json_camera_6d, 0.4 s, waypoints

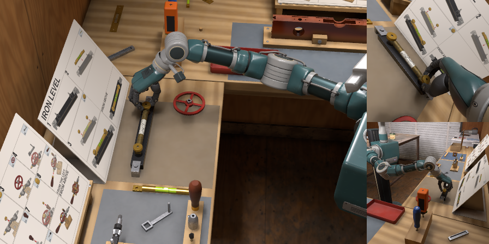R -115 -57 1907, 1 68 74, -96 21 -18, 20, tips 15 30 124, 24 65 125, 6 64 125, -10 41 57, -22 41 52. Base. Camera 1426, -1 -68 -74
{"arm": {"position": [-0.115, -0.057, 1.907], "rotation": [0.274, 0.706, -0.653, -0.962, 0.208, -0.179], "gripper": 0.020, "thumb": [0.015, 0.030, 0.124], "index": [0.024, 0.065, 0.125], "middle": [0.006, 0.064, 0.125], "ring": [-0.010, 0.041, 0.057], "little": [-0.022, 0.041, 0.052]}, "base": [0.000, 0.000, 0.000]}

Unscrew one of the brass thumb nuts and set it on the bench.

{"arm": {"position": [-0.114, -0.056, 1.906], "rotation": [0.218, 0.718, -0.661, -0.976, 0.172, -0.135], "gripper": 0.022, "thumb": [0.015, 0.029, 0.124], "index": [0.024, 0.067, 0.125], "middle": [0.006, 0.065, 0.125], "ring": [-0.009, 0.040, 0.058], "little": [-0.022, 0.041, 0.052]}, "base": [-0.001, 0.000, 0.001]}
